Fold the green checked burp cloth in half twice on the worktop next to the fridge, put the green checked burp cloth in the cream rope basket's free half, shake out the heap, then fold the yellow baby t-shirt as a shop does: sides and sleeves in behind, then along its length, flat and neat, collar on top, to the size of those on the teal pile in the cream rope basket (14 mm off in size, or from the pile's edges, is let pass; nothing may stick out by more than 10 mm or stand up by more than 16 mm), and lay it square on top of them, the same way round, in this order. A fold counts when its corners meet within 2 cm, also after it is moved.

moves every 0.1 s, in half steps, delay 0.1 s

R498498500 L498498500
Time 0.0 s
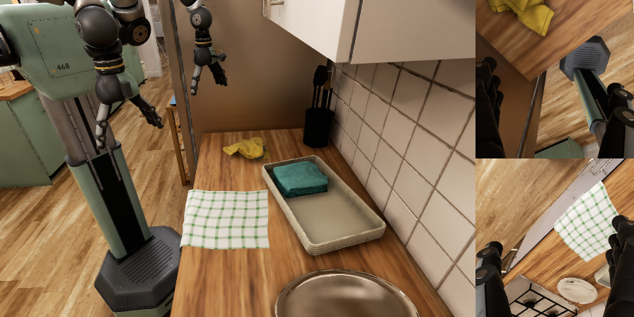C533 R430569391500600500565500576127t500425645i523574647m500574647r477574647e363474362 L468573495500600499435500424126t500576645i523426647m500426647r477426647e418446473

L498498502e503496512
Le505486532
Le507480544
hold
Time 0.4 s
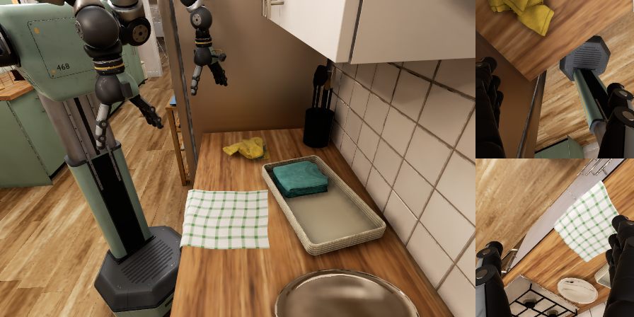C533 R430569390500600500565500576127t500425645i523574647m500574647r477574647e363475362 L468573495500600499435500424126t500576645i523426647m500426647r477426647e418444476

hold
hold
hold
R496500500 B501498502
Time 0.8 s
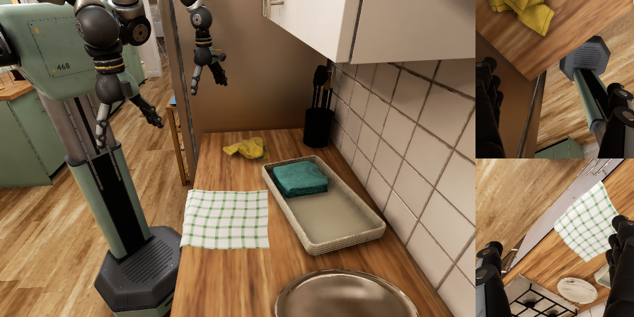C533 R430569391500600500565500576127t500425645i523574647m500574647r477574647e363474362 L468573495500600499435500424126t500576645i523426647m500426647r477426647e419443480

B504493507
B508486516
B513477525
B518470533
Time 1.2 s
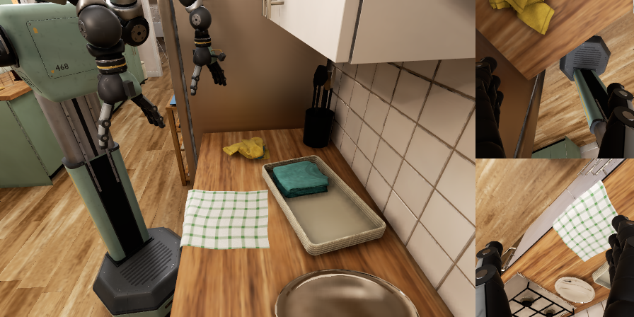C533 R432568390500600499562500579127t500425645i523574647m500574647r477574647e366475359 L467574496500600499438500422126t500576645i523426647m500426647r477426647e418443478

B523463541
R497500494 B527457549
B530451554
L498500500 B532448558
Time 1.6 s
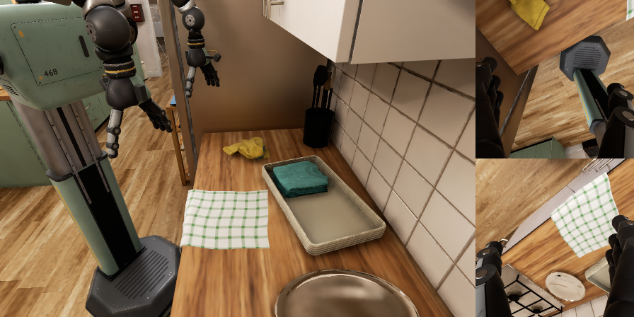C533 R441569381500600500551500586127t500425645i523574647m500574647r477574647e378475344 L461573490501600500449500414126t500576645i523426647m500426647r477426647e415443468

B535445563
B537443566
B537442567
B537442567
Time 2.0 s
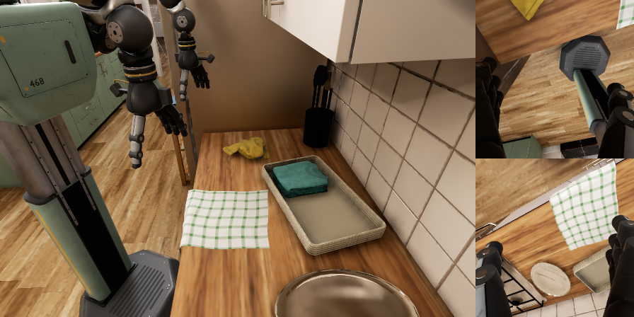C533 R455569372500600500534500594127t500425645i523574647m500574647r477574647e400475325 L455573484501600500466500406126t500576645i523426647m500426647r477426647e414443454

B537443565
B536444563
B533447559
B529453553
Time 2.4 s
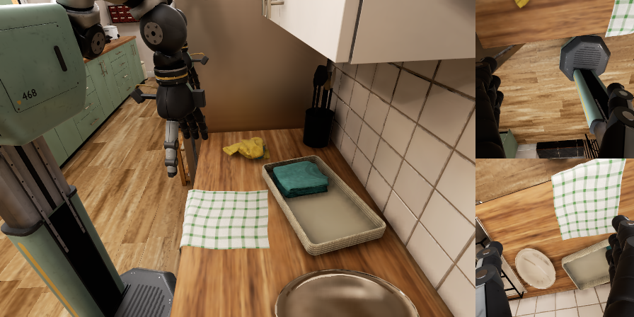C533 R472569366500600500515500599127t500425645i523574647m500574647r477574647e427475309 L450573475501600500485500401126t500576645i523426647m500426647r477426647e415443438

B526458548
B522464541
B518470534
B513478525
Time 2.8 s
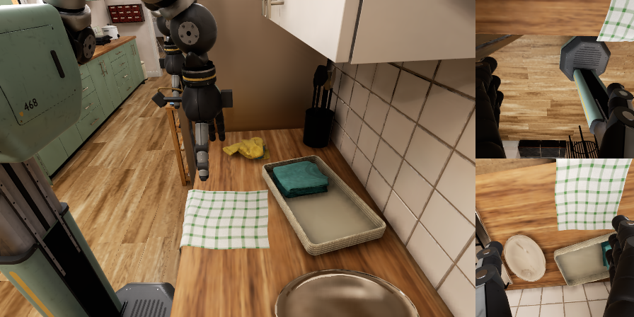C533 R484569363500600500501500600127t500425645i523574647m500574647r477574647e449474300 L447573468501600500499500400126t500576645i523426647m500426647r477426647e418443426

B508485516
B504493508
hold
hold
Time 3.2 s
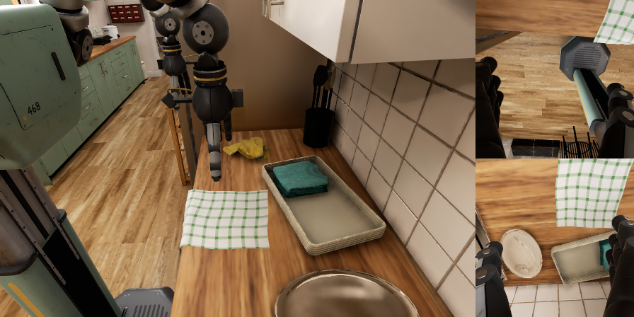C533 R488569363500600500497500600127t500425645i523574647m500574647r477574647e457474298 L446573466501600500503500400126t500576645i523426647m500426647r477426647e420443422

hold
hold
hold
hold
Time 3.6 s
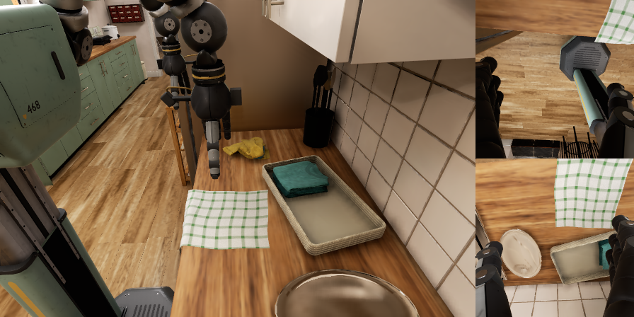C533 R487569364500600500497500600127t500425645i523574647m500574647r477574647e457474298 L446574468501600500503500400126t500576645i523426647m500426647r477426647e420443422

hold
hold
hold
hold
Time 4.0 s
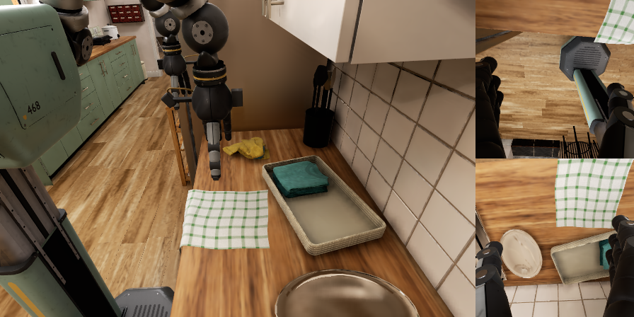C533 R487569363500600500497500600127t500425645i523574647m500574647r477574647e457475298 L446574467501600500503500400126t500576645i523426647m500426647r477426647e420443422

L500500500
L504502504502500498500
L509506507504498496500e516508500
L513510513503498494500e526514499
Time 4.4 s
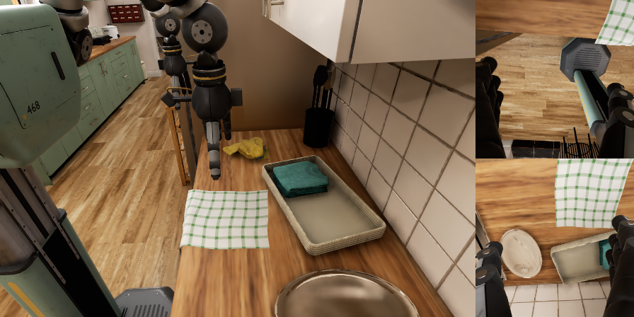C533 R487569364500600500497500600127t500425645i523574647m500574647r477574647e457474298 L447574468502600501503501400126t500576645i523426647m500426647r477426647e420443423

L522514520505498489500e534520500
L529518527509496487500e540524500
L534520533510496485500e546528499
L538522536510496483500e550534501
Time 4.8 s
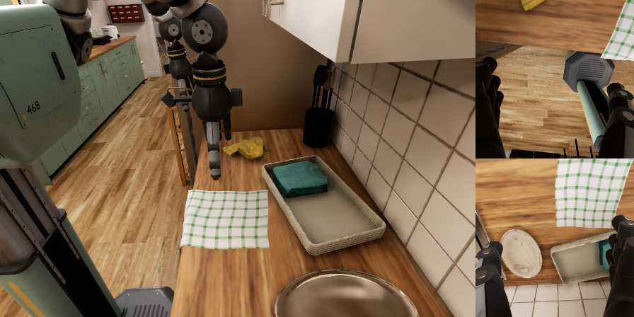C533 R487569364500600500497500600127t500425645i523574647m500574647r477574647e457475298 L453578473510599506506505400126t500576645i523426647m500426647r477426647e427447422

L541524540512496481500e554542500
L545524543514496478500e560548498
L547522547516496476500e562554497
L550522549515496474500e564564497
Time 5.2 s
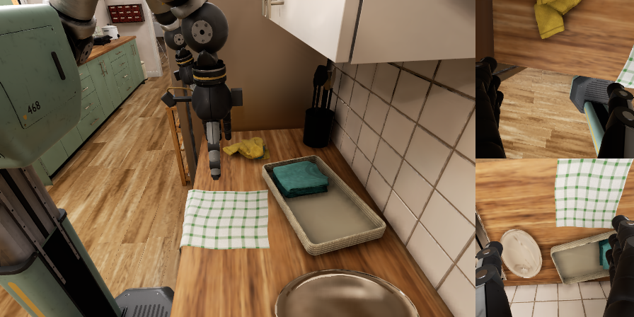C533 R487569364500600500497500600127t500425645i523574647m500574647r477574647e457474298 L462582481521597513509512401126t500576645i523426647m500426647r477426647e438455422

L550522549515498472500e562572497
L550522551517500470500e562580497
L550518549517500468500e560584494
L549514545517502468500e556592494
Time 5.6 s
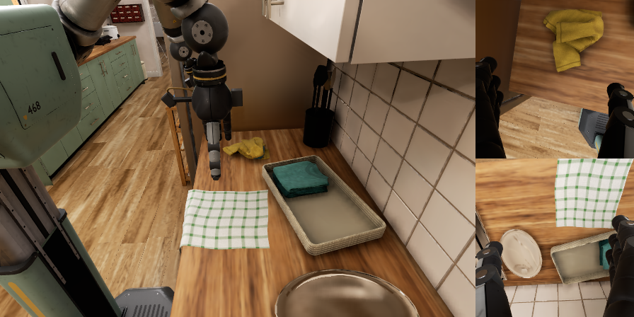C533 R488569364500600500497500600127t500425645i523574647m500574647r477574647e457475298 L475588493542587526515521403126t500576645i523426647m500426647r477426647e451470422

L546512539517504468500e550596495
L544510533514506466500e544600493
L541506528512506466500e536602494
L538504520512508466500e530604495
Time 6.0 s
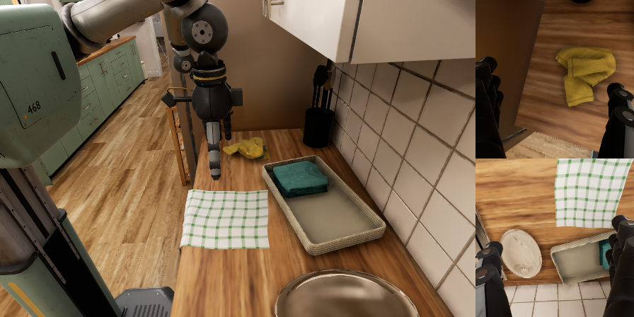C533 R487569364500600500497500600127t500425645i523574647m500574647r477574647e457474298 L486591502562571533518528406126t500576645i523426647m500426647r477426647e462490421

L534502512510510467500e521606492
L527502505507510469500e515608490
L522502500505510469500e507600491
L517502494505512469500e501596494
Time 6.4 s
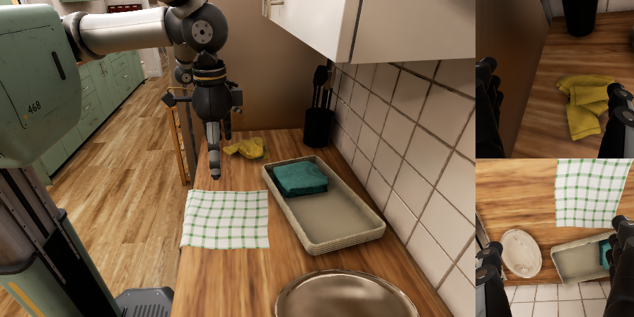C533 R487569364500600500497500600127t500425645i523574647m500574647r477574647e457474298 L494591504578553532519529406126t500576645i523426647m500426647r477426647e467512420

L513500491503512472500e495588494
L509500487499512474500e491582495
L504502483499512476500e490572499
L498500484500510478500e489560505
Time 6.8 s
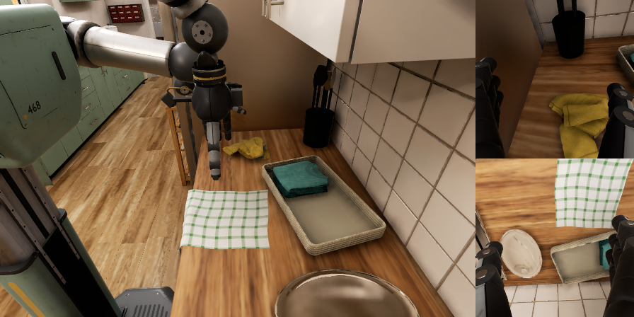C533 R487569364500600500497500600127t500425645i523574647m500574647r477574647e457474298 L498592502590536525516526405126t500576645i523426647m500426647r477426647e466534418

L496500484498508480500e487554505
L494502485496508482500e486548503
L494502485496508484500e486542502
L495500487497506488500e488534501
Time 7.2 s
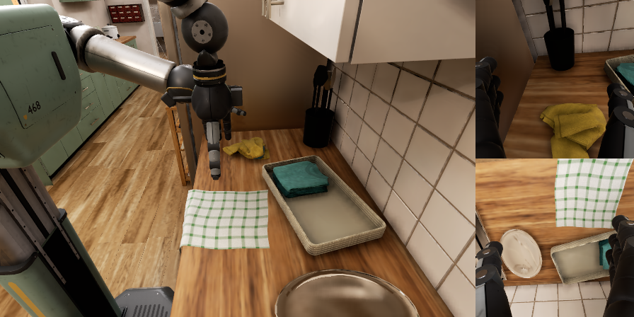C533 R487569364500600500497500600127t500425645i523574647m500574647r477574647e457474298 L498592498595524518513522403126t500576645i523426647m500426647r477426647e462547417

L495500489497504490500e490526501
L495500490497504492500e492518501
L495498494e496512502
L496498496500502498500
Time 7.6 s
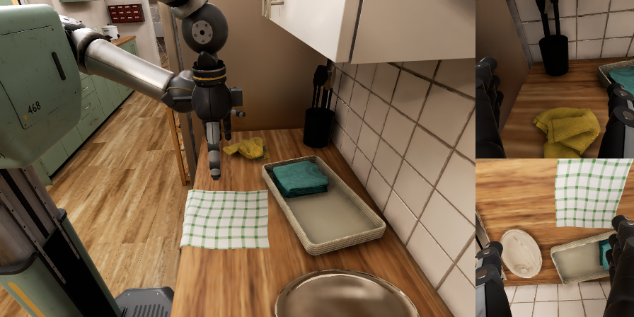C533 R487569364500600500497500600127t500425645i523574647m500574647r477574647e457475298 L498593496597519515511519402126t500576645i523426647m500426647r477426647e459554417

hold
hold
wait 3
L494496499
hold
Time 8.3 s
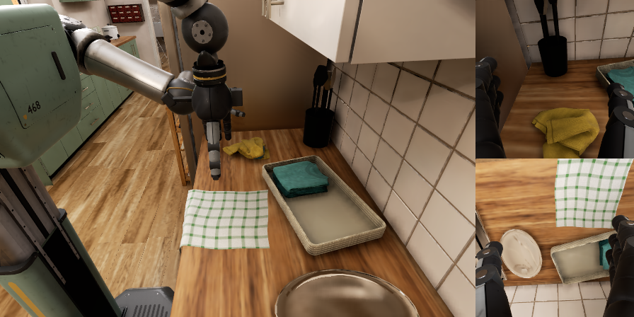C533 R487569364500600500497500600127t500425645i523574647m500574647r477574647e457474298 L498593496597518514511519402126t500576645i523426647m500426647r477426647e459556417

L496496498
hold
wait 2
L498498502502500500500
L499494506506504501500
